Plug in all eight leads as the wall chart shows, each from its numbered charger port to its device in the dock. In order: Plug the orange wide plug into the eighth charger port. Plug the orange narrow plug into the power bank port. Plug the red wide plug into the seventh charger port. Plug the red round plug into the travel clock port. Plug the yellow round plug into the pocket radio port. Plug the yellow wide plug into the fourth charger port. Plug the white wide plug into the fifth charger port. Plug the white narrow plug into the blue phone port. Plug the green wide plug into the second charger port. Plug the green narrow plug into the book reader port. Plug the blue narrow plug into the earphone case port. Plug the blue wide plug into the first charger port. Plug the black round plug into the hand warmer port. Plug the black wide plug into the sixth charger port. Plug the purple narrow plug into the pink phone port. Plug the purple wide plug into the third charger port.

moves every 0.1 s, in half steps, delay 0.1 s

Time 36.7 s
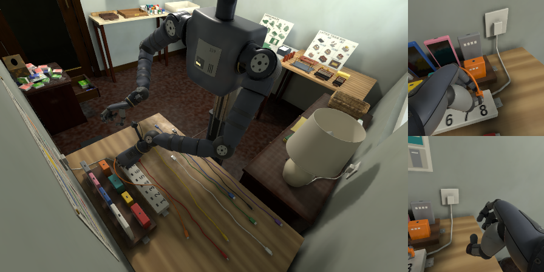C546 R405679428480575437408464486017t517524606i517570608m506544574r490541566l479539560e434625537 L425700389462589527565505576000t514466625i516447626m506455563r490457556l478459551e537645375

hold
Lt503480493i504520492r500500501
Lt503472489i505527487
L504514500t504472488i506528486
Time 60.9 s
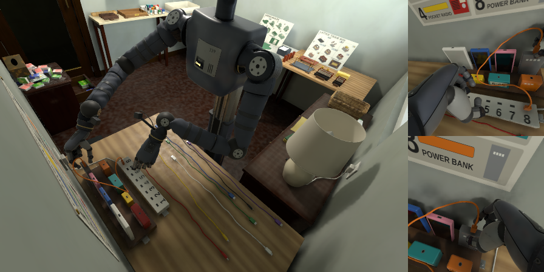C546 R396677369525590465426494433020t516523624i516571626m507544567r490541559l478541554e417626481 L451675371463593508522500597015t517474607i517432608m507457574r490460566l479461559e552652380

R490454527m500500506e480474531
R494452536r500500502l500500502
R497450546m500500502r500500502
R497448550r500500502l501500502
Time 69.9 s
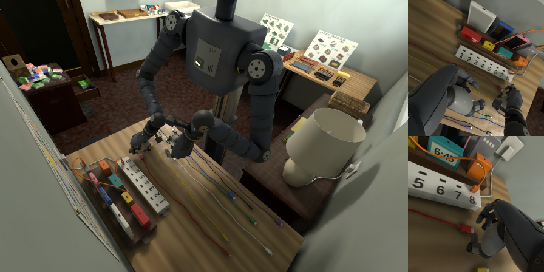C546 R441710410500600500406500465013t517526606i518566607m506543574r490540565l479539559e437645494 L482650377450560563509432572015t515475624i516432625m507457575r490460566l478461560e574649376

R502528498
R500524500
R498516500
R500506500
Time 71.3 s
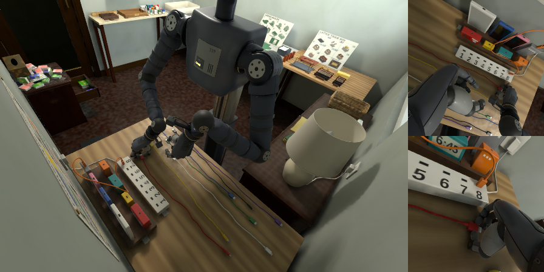C546 R441716409500600499406500466006t518531607i518560608m506543574r490540566l479539560e440647493 L482650377450560563509432572015t515474624i516432625m507457575r490460566l478461560e574649376

Rt500504497i500496497m500500497r500500497l500500497
Rt501506497i501495497l501500497
Rt500504498m500500497r500500497l501501497
Rt499505498i501493497m500500497r500500497l501501497
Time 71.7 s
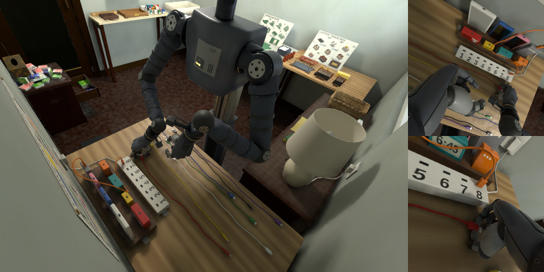C546 R441716410500600499406500466005t518532606i518560608m506544572r490540563l479539557e440647493 L482650377450560563509432572015t515474624i516432625m507457575r490460566l478461560e574649376

Rm500500497r500500497
Rm500500497r500500497l500500498
hold
R500486500t500504498m500500497r500501497l500500498
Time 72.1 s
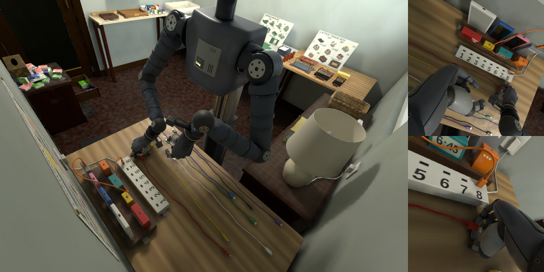C546 R441716409500600499406500466005t518532606i518560608m506544568r490540560l479540554e440647493 L482650377450560563509432572015t515474624i516432625m507457575r490460566l478461560e574649376

R500466500498500500500e486492503
R502438500490504501500m500500497l500501498e483488515
R502418502480510501500e486488527
R506418502474512500500m500501498r499501499l500501499e492492533 L500500502
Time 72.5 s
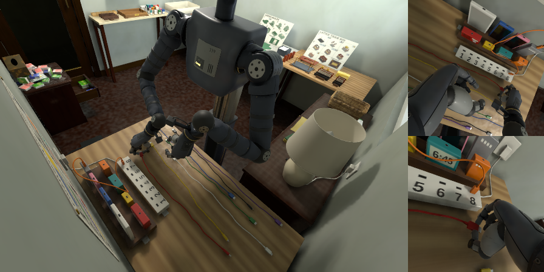C546 R442706409499600494405498468005t518532606i518560608m506544564r490541557l479540552e438646494 L482650377450560563509431572015t515474624i516432625m507457575r490460566l478461560e574649376

R506430502470512500500e498496532
R508446501468514500500e504498532 L489504513
R508458501468514500500t499504498r500502499l500501500 L472510530
R508464499466514500500 L455514545
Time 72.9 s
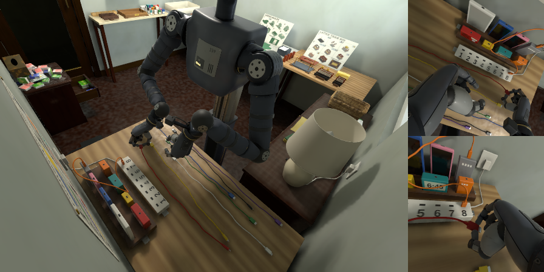C546 R443692409498596472403492479005t518532606i518560608m506545563r490542556l478541551e437644501 L480651379450560563509431572015t515474624i516432625m507457575r490460566l478461560e574650376

R508466499466514500500 L445516556
R510464501466516500500 L444518560
R510464499466516500500 L444518562
R510466499468514502500 L446516560e451508523
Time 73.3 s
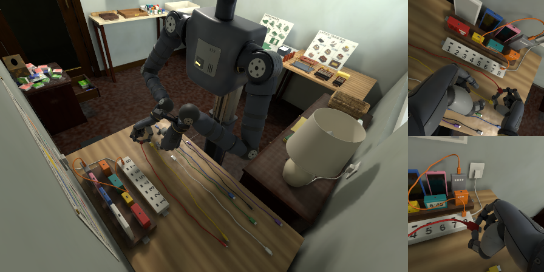C546 R445684408494586450401488492005t517532606i518560608m506545563r490543556l478542551e440645507 L469655390451560563509431572015t515475624i516432625m507457575r490460566l478461560e564652381

R510468497470514502500e513506513 L447516556e458500503
R510474497474512500500 L459514545e468496494
R506480498480508499500 L470510530e477494491
R504488500488504501500 L483506517e487496491
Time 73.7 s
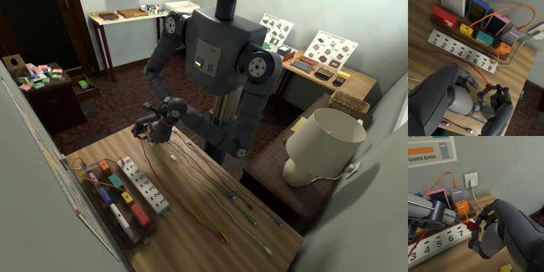C546 R447678407489574434401488503005t517532606i518560608m506545563r490543556l478542551e444647510 L459658401451560563509432572015t515475624i516432625m507457575r490460566l478461560e555653383

L495502508e496498494
L500500502
hold
hold
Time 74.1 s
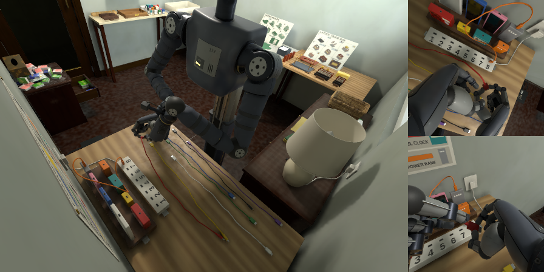C546 R447676407488572432401487505005t517532606i518560608m506545563r490543556l478542551e444647511 L457658402450560563509432572015t515475624i516432625m507457575r490460566l478461560e553652382

L497512514502494502500
L496526526502490504500e513506511
L492536527502490504500e514502499
Ri502492496 L487538513502490504500e512500499
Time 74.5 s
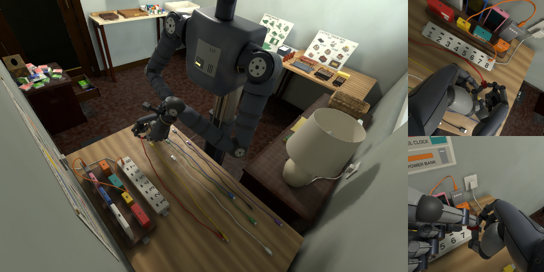C546 R447677407488572432401487505005t517532606i518560608m506545563r490543556l478542551e444647511 L456662406447559561507431572015t515475624i516432625m507457575r490460566l478461560e554653384

L488538493502488504500
L493536478502488502500
L491528479
L487518489
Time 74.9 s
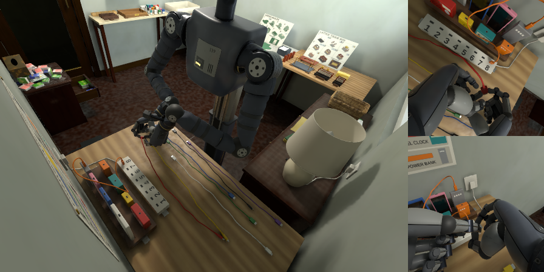C546 R447677407488572432401487505005t517532606i519560608m506545563r490543556l478542551e444647511 L454669404441557557502430571015t515475624i516432625m507457575r490460566l478461560e557654384

L484508497
R500500500 L486502501
hold
L498500500
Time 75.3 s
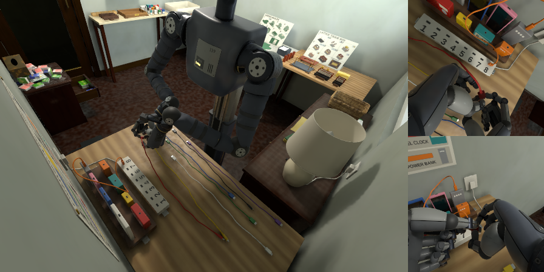C546 R447677407488572432401487505005t517532606i519560608m506545563r490543556l478542551e444647511 L451671403441557557502430571015t515475624i516432625m507457575r490460566l478461560e555654385

L500500500
hold
hold
L496502504500500502500t500495500i500504500
L494504506
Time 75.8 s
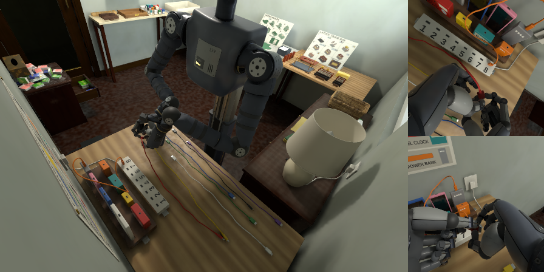C546 R447677407488572432401487505005t517532606i519560608m506545563r490543556l478542551e445647511 L450671403441557557502430571015t515475624i516432625m507457575r490460566l478461560e555654385

L494506506t500495500i500505500
L494504504500498500500t500496500i500505500
L496502504t500496500i500505500
L498502502t500496500i500505500
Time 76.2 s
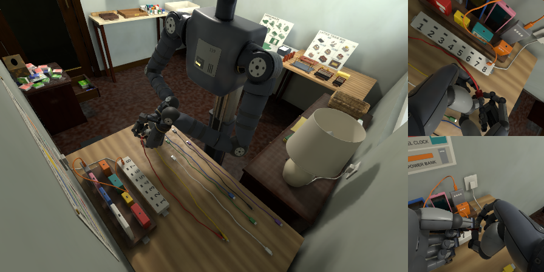C546 R447677407488572432401487505005t517532606i519560608m506545563r490543556l478542551e445647511 L449672404440556557503430571006t515469624i516438625m507457575r490460566l478461560e555654386

Lt500496500i501505500
Lt500496500i501505500
Lt500501500i501505500
Lt500496499i500504499m500500499r500500499l501500499
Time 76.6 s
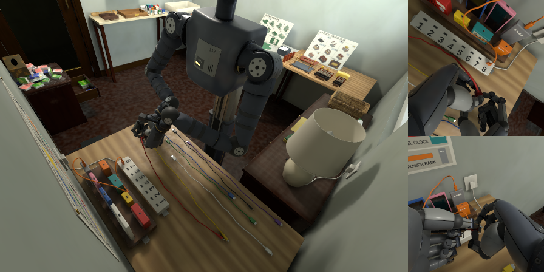C546 R447677407488572432401487505005t517532606i519560608m506545563r490543556l478542551e445647511 L449672404440556557502430571000t515465625i516443626m507457575r490460566l478461560e554654386

Lt500491498i501509497m500500498r500500498l501500498
Lt501486496i502513495m500500497r500500497l501500497
Lm500500497r500500497
Lt501487496m500500497r500500497l501500497
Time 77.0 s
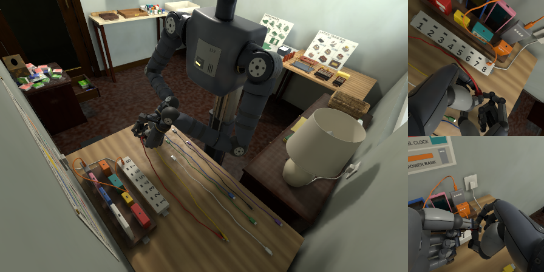C546 R447677407488572432401487505005t517532606i519560608m506545563r490543556l478542551e444647511 L449672404440556557502430571000t515464625i516445626m507457573r490460564l479461558e554654386

Lm500500497r500500497
Lm500500497r500500497l500500498
Lm500500497r500500497l500500498
hold
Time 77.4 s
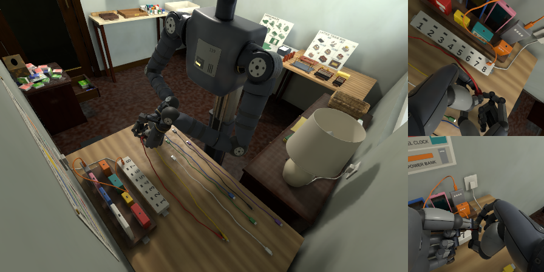C546 R447677407488572432401487505005t517532606i519560608m506545563r490543556l478542551e445647511 L449672404440556557502430571000t515464625i516445626m507457569r490460561l479461555e554654386

Rt500503499i501494497 Lm500500497r500499497l500499498
Rt500501500i500498499
Rt500499500i500501500 Lm500500497l500499498
Rt500498500i500502500
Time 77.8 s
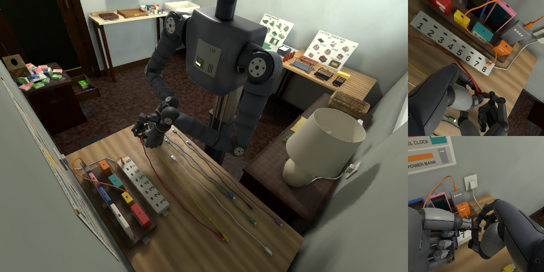C546 R447677407488572432401487505005t517532607i519560608m506545563r490543556l478542551e444647511 L449672404440556557502430571000t515464625i516445626m507457565r490460558l479460553e554654386

Rt500496501i500503500 Lm500499498r500499499l500499499
Rt500495501i500504500
Rt500493501i499508500m500499505r500498504l501498503
Ri498506499m500498507r500499503l500499503 Lr499498499l500499500
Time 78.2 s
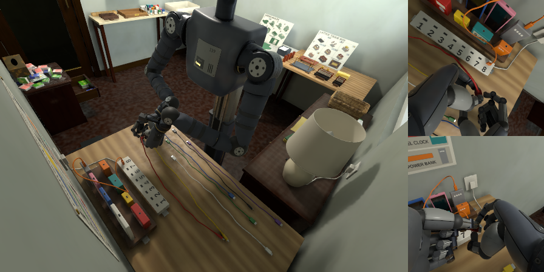C546 R447677407488572432401487505011t517528607i519564608m506545563r490543556l478542551e445647511 L449672404440556557502430571000t515464625i516445626m507456563r490459557l478459551e554654386

Rt499498499m500499507r500498506l501498505
Rm500500506r500499504l500499503
Rr500500504
Rm500501503r500500502l500500502
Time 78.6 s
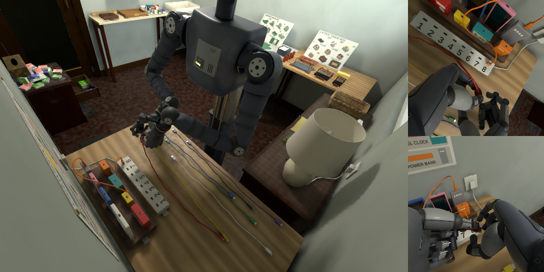C546 R447677407488572432401487505018t517524607i517570607m506543571r490541562l478540556e444647511 L449672404440556557502430571000t515464625i516445626m507455563r490457556l478458551e554654386

R500500502r500500502 L502498498
R501506512r500500502 L507496486
R499510522r500500502l501500502 L512494473498502502500
R488512529r500499501 L506498476490510503500
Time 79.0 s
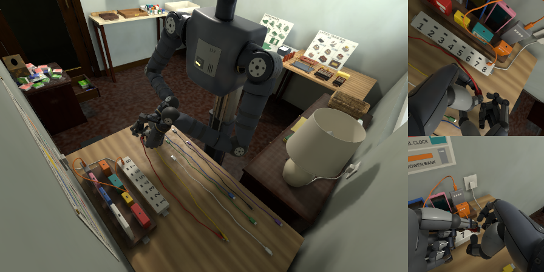C546 R447677408488572432401488505018t516524607i517570607m506544574r490541565l478540558e444646512 L449672403440556557502430571000t515464625i516445626m507455563r490457556l478458551e555654386

R476510530502498504500r500499501 L497502484480518503500
R462508525505496508500 L489506487474522504500
R453504519505492512500 L485508487472524504500e490486467
R449500515505492512500 L483510487474524506500
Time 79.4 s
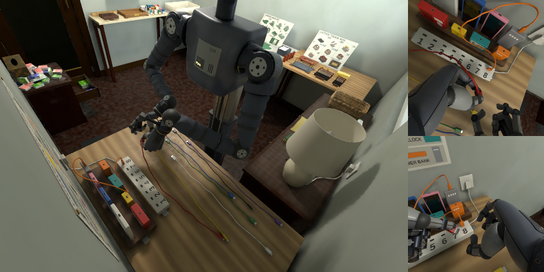C546 R442679413487573433401485503018t516524607i517570607m506544574r490540566l479539559e442643518 L450672399445562556512439579000t515464625i516445626m507455563r490457556l478458551e556652381

R449500513505492512500e465468516 L483512485474524506500
R451500511505492510500e467468514 L483514485472524504500
R451500511505492510500e471468516 L481512485472524504500
R451498513505494510500e475470516 L481512485472524506500
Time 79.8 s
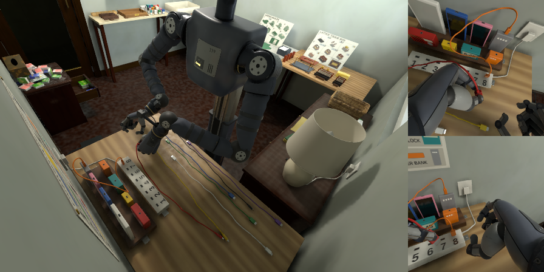C546 R431679416485574434403476496018t516524607i517570607m506544574r490540566l479539559e434636522 L446675396453571552529456585000t515464625i516445626m507455563r490457556l478458551e553649375

R451500513505494510500 L481512485472524506500
R453500511505494510500 L483514485474524506500
R455500511505494510500 L481514483474522506500
R461498511505494510500 L473522478472522504500
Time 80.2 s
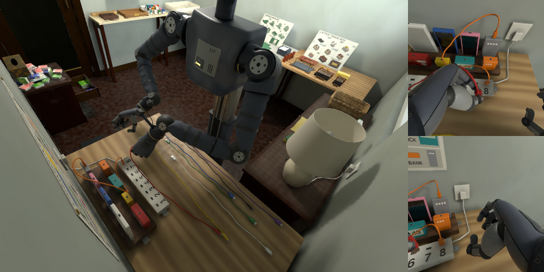C546 R421679419482575436405470491018t516524607i517570607m506544574r490540566l479539559e429630525 L442678392459579545545475586000t515464625i516445626m507455563r490457556l478458551e551647370

R466498508503494508500 L464528470472524504500
R474500506502496506500 L464532470474524506500
R482500503 L468534474474522506500
R492500503 L475538480480516503500e482490493
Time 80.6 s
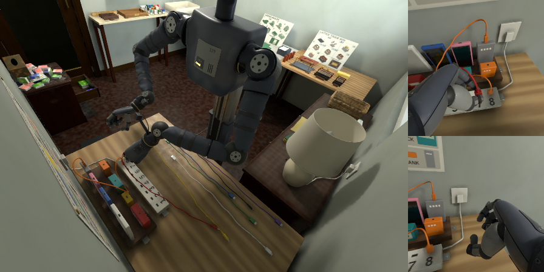C546 R413679420481575437407465486018t516524607i517570607m506544574r490540566l479539559e427626527 L436684386464586535560493579000t515464625i516445626m507455563r490457556l478458551e547644367

L485544485488510503500
L491548491492506503500
L498548498494504502500
L500528502
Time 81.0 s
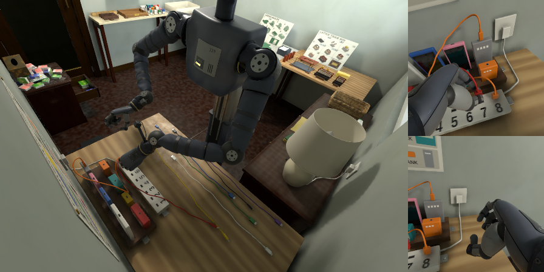C546 R412679421480576437408464486018t516524607i517570607m506544574r490540566l479539559e427625527 L432694383465589529567503574000t515464625i516445626m507455563r490457556l478458551e544643368

L502510502500500500500
hold
hold
hold
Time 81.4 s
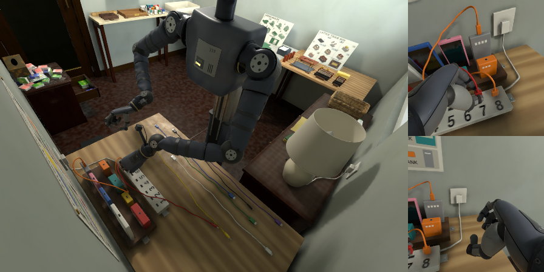C546 R412679421480576437408464486018t516524607i517570607m506544574r490540566l479539559e427625527 L432698383465589528568504573000t515464625i516445626m507455563r490457556l478458551e544644369

hold
hold
L500506500498500504500
L502510500497500508500
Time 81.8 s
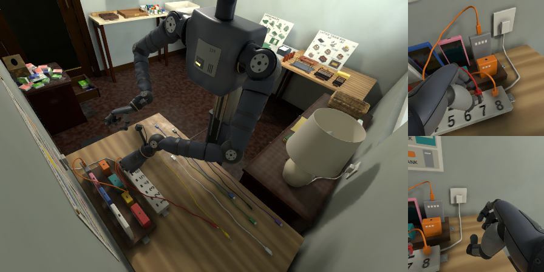C546 R412679421480576437408464486018t516524607i517570607m506544574r490540566l479539559e427625527 L432698383465589528568504573000t515464625i516445626m507455563r490457556l478458551e544644369

L502512500497500508500
L500510498
L500510500
L500508500
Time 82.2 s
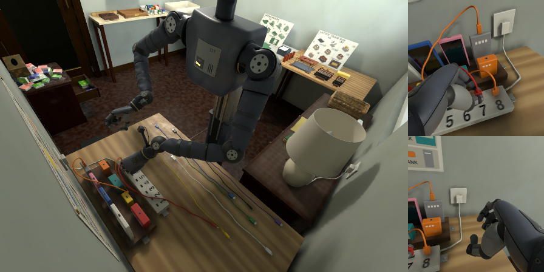C546 R412679421480576437408464486018t516524607i517570607m506544574r490540566l479539559e427625527 L432700383461588527568508573000t515464625i516445626m507455563r490457556l478458551e546646371

L502510500
L502510500
L502510500
hold
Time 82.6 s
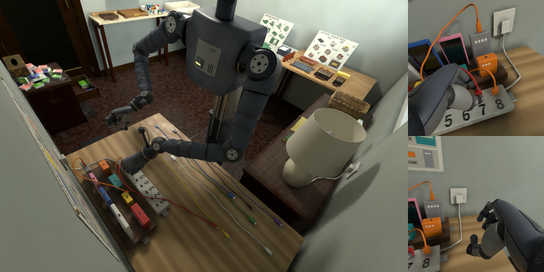C546 R412679421480575437408464486018t516524607i517570607m506544574r490540566l479539559e427625527 L432701383460588527568509573000t515464625i516445626m507455563r490457556l478458551e546646372

hold
Lt501485495i503515494
Lt502476490i504523489m500500501r500500501
L504512498t503472488i505527487
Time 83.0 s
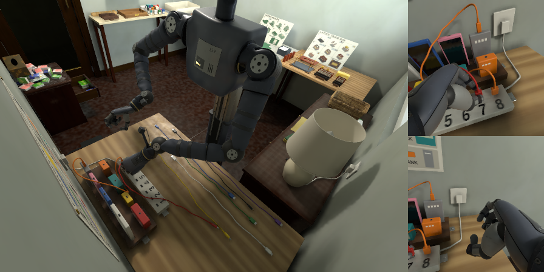C546 R412679421480575437408464486018t516524607i517570607m506544574r490540566l479539559e427625527 L432701383460588527568509573000t516464625i517445626m507455563r490457556l478458551e546646372

L504518500i504527486m500499500
L506522500r500500499
L506524500
L506526498
